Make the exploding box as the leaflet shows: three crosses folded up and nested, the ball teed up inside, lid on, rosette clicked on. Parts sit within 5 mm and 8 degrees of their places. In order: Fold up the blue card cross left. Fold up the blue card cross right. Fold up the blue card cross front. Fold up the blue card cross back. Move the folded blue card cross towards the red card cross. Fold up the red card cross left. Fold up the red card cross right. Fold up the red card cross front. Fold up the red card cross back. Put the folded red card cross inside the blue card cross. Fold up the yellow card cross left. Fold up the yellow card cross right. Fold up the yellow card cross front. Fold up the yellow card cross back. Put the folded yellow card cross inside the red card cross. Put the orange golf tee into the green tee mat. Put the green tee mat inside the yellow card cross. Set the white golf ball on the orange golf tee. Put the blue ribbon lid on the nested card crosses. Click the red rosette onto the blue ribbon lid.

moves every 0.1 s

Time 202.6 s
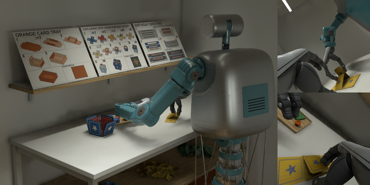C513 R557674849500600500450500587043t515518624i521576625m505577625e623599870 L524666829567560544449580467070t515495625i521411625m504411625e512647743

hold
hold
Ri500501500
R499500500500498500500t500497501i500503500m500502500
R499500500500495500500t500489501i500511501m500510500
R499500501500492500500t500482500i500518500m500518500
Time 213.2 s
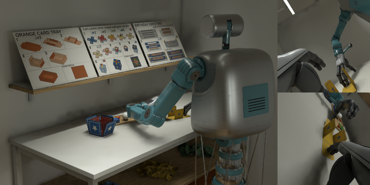C513 R591683865499598518401501488096t515472614i521621614m504622615e673596879 L541665842572553546455585472077t515503624i521411625m504411625e520651753

L513490508496500507500t500488501
Rm503500501 L515491510494500509500t500488500
L518493513491501509500t500489500
L519496515488501509500t500492500
L519498515487500509500
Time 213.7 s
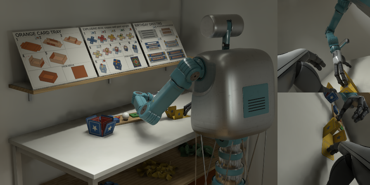C513 R591682865499598518401501488096t515472614i521621615m504622615e673596879 L548660847561571536441571461061t515487624i521411625m504411625e515647754

Ri500499500m503500501 L517499514488500508500t500503501
Ri500499500 L516500513489501506500t500505501
L516501513489501505500t500507500
L514503512491501503500t500508500
L511504509494501500500t500510500
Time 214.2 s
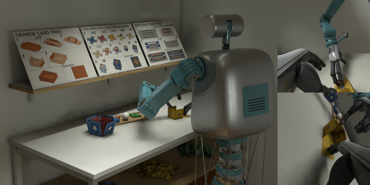C513 R591682865499598518401501488096t515472614i522621614m504622615e673596879 L556660853552583519433554449063t515489624i521411625m504411625e514643764

R501506499 L508505507497500495500t499510500
L505505506499498491500t499510500
Ri499499500 L505503506504497488500t500505499
L505503505507497487500
L504506504509497486500
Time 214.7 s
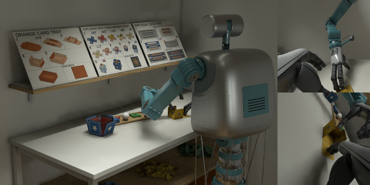C513 R591682865499598518401501488096t515472614i521621614m504622615e673596879 L560661856564573522444565448074t515500624i521411625m504411625e520647766

L502510503509496487500t501499500
L502514502507497489500t500498500
Ri500500501 L503515502505498492500t500497500
L503515503503499496500
R501505499 L502514502t500498501
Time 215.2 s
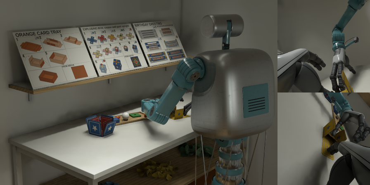C513 R591682865499598518401501488096t515472614i521621614m504622615e673596879 L562667858575558533459579455071t515497624i521411625m504411625e528652765

R501498499 L502509501t500498501
R501492499
R500492499m500499501
Rm498500500 Lt499503500
Rm498500499
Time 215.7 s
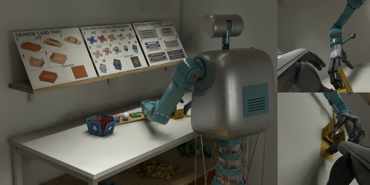C513 R591680865502598517401504488096t515472614i521621615m506622616e672593880 L563669858575558533459579455067t516493625i521411625m504411625e529652766

Lt499504499
Ri500500499
Lt499505499
R499499500500500501500t500503501i500496502m500497502 L499500500t499507499i500497500m500498500
R497496500498498504500t500507504i500491507m500492506 L495496497501501500500t499514499i500492500m500492500
R496494500495495508500t500512507i500490507m500488508 L490491494502502502500t499520498i500490501m500487500e489496495
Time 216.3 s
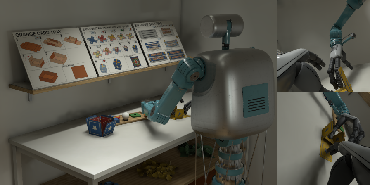C513 R591679865500599516401502487096t515475615i521617617m505619618e673592880 L562669858575557533459579455076t515499624i521408626m504408625e529652766

R496492501494494510500t500511507i500489507m500488507 L489489491503502507500t500525494i500485497m500484499e484495490
R496492501494495511500i500487505m500487504 L491491489503502513500t500524490i500484494m500483496
R495492500494495511500i500487504m500488502 L492495489503501516500i500481490m500483492
R496493501494494511500t500506503i500489502m500490501 L491498489502501517500t500508494i500483490m500486491
R496493501494494511500t500511502i500491500m500489500 L490499489501500518500t498501498i500490493m500491494
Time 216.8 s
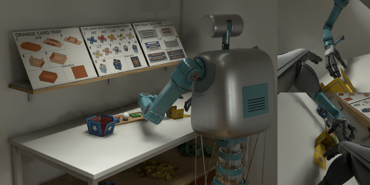C513 R588675864481598506404483478096t515486622i521600625m505601625e678591879 L557665853563570535443572460096t515529615i521387621m504384620e520649759

R496494501494494510500t500512502i500495500m499495500 L489498490500500518500t499498500i500495495
R496495501494494510500t500514501i500496500m499495500 L487497490498500513500t501498500
R496495501494495511500i500496500m500496500 L482496489497500509500
R496496502493495511500t500500499i500498500m500499500 L475495484496499509500
R497496502494494510500t500506501i500491500m500494500e498508500 L468492481495499512500
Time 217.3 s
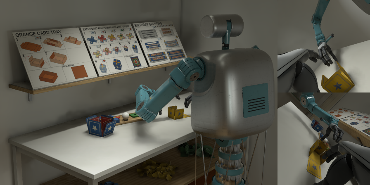C513 R585672865460591491414459471073t515503625i521590625m504591625e677591879 L546664846541585532425551458096t514527614i521378614m504378615e510644753

R496496501494494510500t500502500i500499500m500499500e500513499 L465492479494499513500
R496497502494495511500t500510500i500495500m500497500e500516499 L465495479494498514500
R497498503494495511500t501519499i500490500m500494500e499517499 L471504482494498515500
R496498502494494511500t500497499i500503500m500501500e499520498 L479513487493498515500
R496499502494494511500e498521497 L488523492493498515500
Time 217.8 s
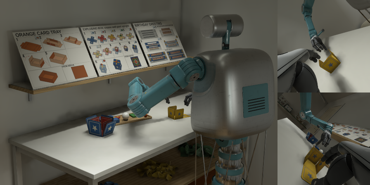C513 R582669865446581478426441468052t515516625i521581626m504585625e677599878 L530664836518595525417528452096t514527614i521378614m504378615e501635746

R497500503494495510500e494519498 L495529496494499516500
R497500503494495510500t500495500 L502530500494499515500
R496500503494494511500 L507525503494498513500
R496501503494494511500 L510518505496498510500
R497501502494495510500 L510511505498499507500
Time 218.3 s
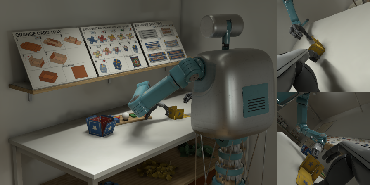C513 R580669866434564461445423468071t515504624i521590625m504589625e671609877 L529679835490599513415498447096t514527614i521378614m504378615e503636749

R498501501496497506500 L506505503499500503500
R499501500499499502500
hold
hold
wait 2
R500500501
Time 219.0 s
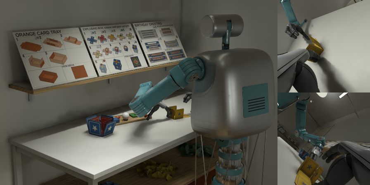C513 R579669866431559457450419469071t515504624i521590625m504589625e668612877 L530680836487598512415495447096t514527614i521378614m504378615e503637750

hold
hold
hold
R495506498 L502504501500500501500
R492511495 L503507502
R492511495 L503508503
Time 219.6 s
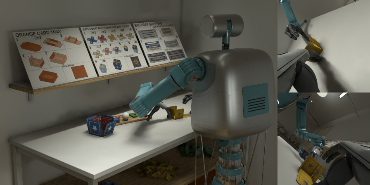C513 R578671865431559457450419469071t515504624i521590625m504589625e666614876 L531682837486598512415495447096t514527614i521378614m504378615e504638751

R494507497 L503507502
R495504496 L502506500499500500500
R494503496 L501505500i501501500
R494502496
R494502496t500496500
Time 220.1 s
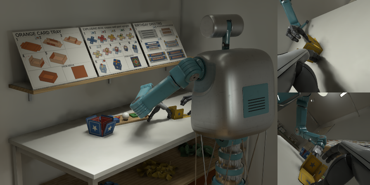C513 R574673864431559458450419469068t515507625i521590625m504589625e664615876 L532682837487598513415496447096t514527614i521379614m504379615e505638751

R495501496
R495500497t500495500 Lm501499501
R497497498499500501500
R499494499498500502500t500496499
R500492500497500505500
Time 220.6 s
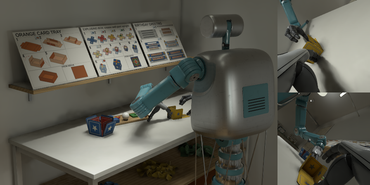C513 R573671862431558457450419470073t515502624i521590625m504589625e664615876 L532682837488598513415497447096t514527614i521379614m504378615e505638751

R501489501496500507500
R500488500497500505500t500501500
R497487498t500502500
R493486496501500498500t500503501
R489486493503500494500t500504501
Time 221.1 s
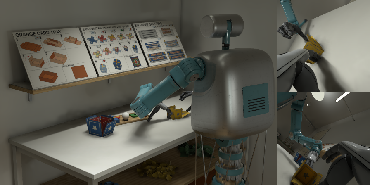C513 R572664862428553456455415472074t515500624i521590625m504589625e666614876 L532682837488598513415497447096t514527614i521380614m504378615e505638751

R486488491506500491500e496476507 Li500499500
R484490490508500488500t501505500e491473508
R482493489508499487500
R482495489508499487500t501504500
R482498489507500488500 Li501498500
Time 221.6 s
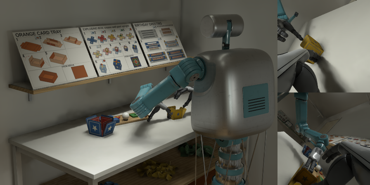C513 R564659857442573464438432461069t515506624i521590625m504589625e661599880 L531682837488598513415497447096t514527614i521379615m504378616e504638751

R485500490506500490500 L500505499m501499500
R497501498502500498500t500499500 Li501499499
R510500507497500505500t500498500
R516501511495501508500 Li500501500
R517501511494500509500 L501504500
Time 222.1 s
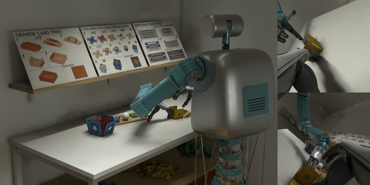C513 R564659857443575465437433461069t515505624i521590625m504590625e662599880 L531682837488598513415497447096t514527614i522377614m504377615e504638751

R519504513492500512500 Li500501501
R522508515490500515500 Lm501500501
R521513515491500514500t500499500
R518515512493500511500 Li500502500m500501501
R510510506496500506500
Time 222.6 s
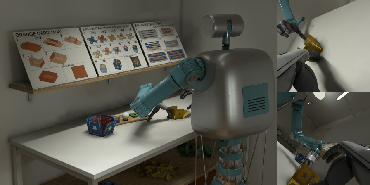C513 R575663864428554456454416472070t515504624i521590625m504590625e667612877 L532682837488598513415497447096t514527614i522378614m504378615e505638751

R503504502
hold
Li499500501
R500501500
R502502498500503500500 L500504502498502502500
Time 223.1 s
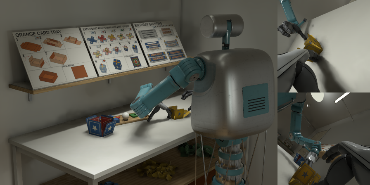C513 R575664864427552455456415473070t515504624i521590625m504590625e667613876 L532682837488598513415496447096t514527614i521378614m504378615e505638751

R503503496500505501500 L499504504499505502500
R501503496 L499504503m501501502
R497502498500501500500 Li500501500
R494499497
R493497497500500499500 Li501501500m500500501
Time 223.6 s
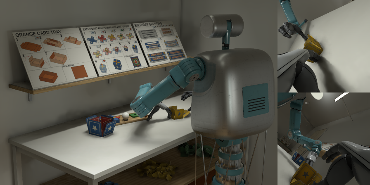C513 R574665862425552458455414475071t515504624i521590625m504590625e669614876 L531682839488598514413497451096t514527614i521379614m505378616e505638753

R493495496501500498500 Li501500500
R492493495502500496500
R489492495504500493500e496482506 Li500499500m499500500
R486491493506500490500e494478507
R484491493504500488500
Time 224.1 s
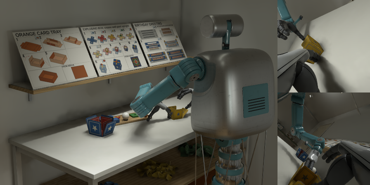C513 R569661859432563462445423470071t515504624i521590625m504590625e668607878 L531682839488598514413497451096t514527614i521379614m504378615e505638753

R484493493502500487500
R483495493500500489500
R483496493498500491500
R484499494496500495500 L499504500
R486500495494500499500 L498504499
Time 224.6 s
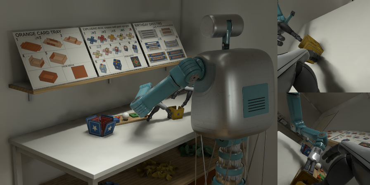C513 R561659855444572460433432472070t515505624i521590625m504590625e660600880 L531682838488598514413497451096t514527614i521378614m504378615e505638753

R490502497491501504500 L497504498498500502500
R493502499489502509500 L497504498
R496504500488502512500
R496505501489503511500 L498504499
R494507499 Li500502501m500503502
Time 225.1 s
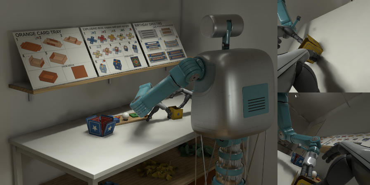C513 R557660855432554450444418488071t515504624i521590625m504590625e658612877 L531683838488598514413496451096t514527614i521377614m504376615e504638753

R492508496499500500500 L498504499m500504502
R489509495 Li501503501
R488511494500500499500t499500500 L497504499m500505502
R489512494 L496504498
R490512495 L495503497m500506502
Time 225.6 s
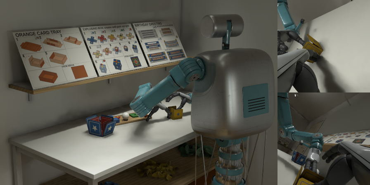C513 R551665852433554450443419488070t515504624i521590625m504590625e652617875 L530683838488598514413496451096t514527614i521378613m504376615e504638752

R492513496 L494502496
R494513497 L493501496i500503502m501506503
R497509498 L495501497
Rt500500501
hold
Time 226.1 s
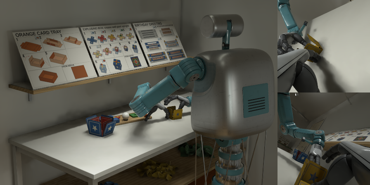C513 R549669851433554450443419488069t515506625i521590625m504590625e648620873 L528682837487598514413496451096t514527614i521380615m504379616e503637751

R499501500t500498500 Lm501504501
Li500501500
Rt500496499 Lm501503501
Li499500500
hold
Rt500496500 L499503499
Re504506498 Lm501502501
R500501499t500495500e510514495 Li500499500
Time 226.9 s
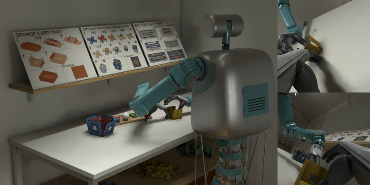C513 R549669851433555450443419488069t515505625i521590625m504590625e649621872 L528682837487598514413495451096t514527614i521380615m504379616e503637751

Re513520492
R500501500e513521490 Li501499500m500501501
Re511521488
Rt501495499e509521487 Lm500501500
Re508521486
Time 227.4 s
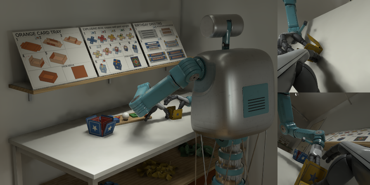C513 R549669850433555450443419488070t515505625i521590625m504590625e655631867 L528682837487598514413495451096t514527614i521378614m504379616e503637751

Re507521486 Li500501500
Re505520485
Re503520483
Re502519482 Li500501500m501501501
Re500519481
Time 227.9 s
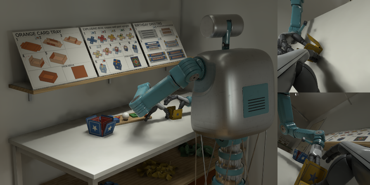C513 R549669850433555450443419488071t515504624i521590625m504590625e657642859 L528682837487598513413495451096t514527614i521379614m504379615e503637751

Re498519479 Lm501500501
Re496519478
Re494518477
Rt500496500e492517476
Re489516475
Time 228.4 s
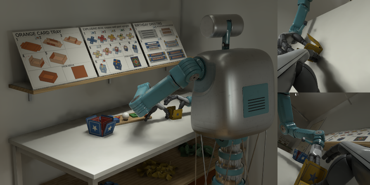C513 R549669850433555450443419488071t516504624i521590625m504590625e655651848 L528682837487598513413495451096t514527614i521379614m504378615e503637751

Re487515474
Re484513473 Li500499500
R500501501t500495500i500501500m500501500e482510473 Lt501499501m500501501
R503498502501500499500t500489499i500507500m500507500e491506485 L500500499499500500500t501495504i500505504m500507505
R507494504503500498500t499482497i500512500m500512500e506502499 L499497499t501488507i500511508m500512508
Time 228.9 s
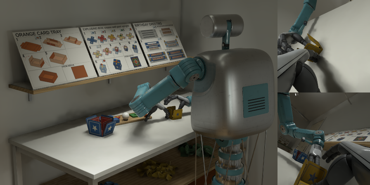C513 R549669851433555450443419488072t516503625i521590625m504590625e648657836 L528682837487598513413496451096t514527614i521378614m504378616e503637751

R511491505508500497500t500476494i500515498m500516499e514499506 L498492499498500499500i500513508m500513508
R512491503512499496500t500475490i500515494m500517496 L498489499t501492504i500514507m500514506
R513494501515499495500i500516491m500518492 L498485499499499498500i500514505m500513503
R513498502517499494500t501491494i500515491m500515492 L498482499499499497500t500498502i500511503m500512501
R513499502517499493500t498499498m500509494 L498480500499499496500t500496502i500508501m500511500
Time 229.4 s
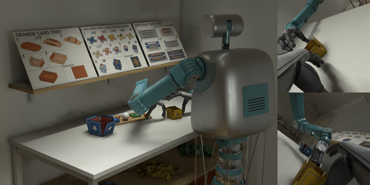C513 R557666853439571464436430469096t516470614i521617617m504618618e657656840 L527675836491599511413498450096t515514622i521400625m504400625e502634752

R512498503516499492500t499502500 L499478500499499496500t500491502i500509500m500512500
R510491503512501491500 L501478501499499496500t500488502i500511500m500512500
R507481502507504491500 L505479504499499495500i500511500m500512500
R514476505505506490500 L511485507498499494500t500490500i500511500m500512500
R526477511506508488500e520490515 L516491510498499495500t500488500i500511500m500512500
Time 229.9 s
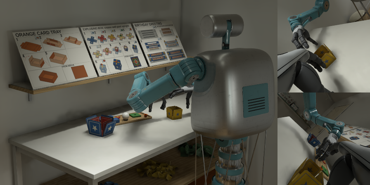C513 R563660855452586482424449460096t515473614i521621615m504621616e664652847 L529664837500600509414504449069t515501624i521416626m504418625e501632755

R538484516508509487500e528488513 L518496510499499496500t500488500i500511500m500512500
R545491519508510486500 L518498510500499496500t500488500i500511500m500505500
R547495519507510485500 L516499510499500497500t500489500i500506500m500505500
R547496520507509485500 L515500509499500497500t500489500i500504500
R547496521508509486500 L513500508499499497500m500501500
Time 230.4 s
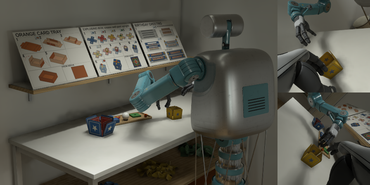C513 R588655866475597502407477471096t515473614i521621615m504621615e682644853 L539663843506600507415509448038t515483625i521429626m504430625e504633761

R546496520508509486500 L512500506t500490498i500509498m500505499
R542497518507508487500 L511500506500500498500t500498500i500501500m500501500
R537497516506507488500 L510500506500500498500t500496500i500502500m500501500
R530498513505506491500 L508500505500499498500t500500501i500496501m500498501
R523499510503505493500 L506500504500499498500
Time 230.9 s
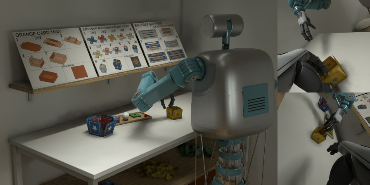C513 R610653875498599516401501484096t515473614i521621615m504621615e696634855 L545663846510599506416512447028t516475624i521433625m504432625e506635765

R514499506502503495500 L504500502m500499500
hold
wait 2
R500500500
Lt500498500i500502500m500501500
L501502500t500494500i500506500m500505500
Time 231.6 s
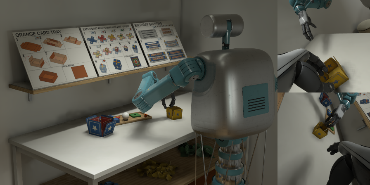C513 R614653877503598518401505486096t515473614i521621615m504621615e698632855 L546663846511599506417512446029t516475625i521431626m504431625e507635765

L501503500
L502508501t499495500i500506500m500505500
L502514501501500500500t499495500i500506500m500505500
L501514500t500495500i500506500m500505500
L500509500t500495500i500506500m500505500
